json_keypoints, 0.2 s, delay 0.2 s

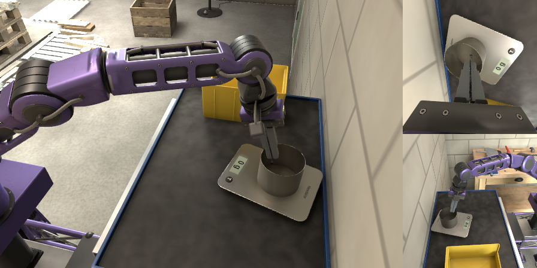R 707 203 117, 28 8 -96, -96 4 -28, 1. Camera 679 -304 621, -19 71 -68, 97 24 -2
{"arm": {"points": [672.9, 192.7, 231.6, 716.9, 202.1, 119.8, 696.5, 203.0, 113.9]}}

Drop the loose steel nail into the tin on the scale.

{"arm": {"points": [699.8, 202.5, 168.4, 744.4, 211.9, 56.9, 725.3, 212.7, 51.1]}}
